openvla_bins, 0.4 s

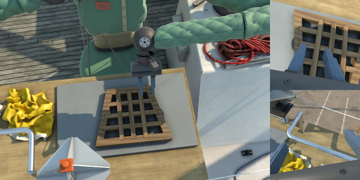R -509 13 942, 29 94 18, -79 34 -51, 110. L 47 5 1169, 6 91 42, -99 9 -5, 34. Camera 1212, 1 -42 -91

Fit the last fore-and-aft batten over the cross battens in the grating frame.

done
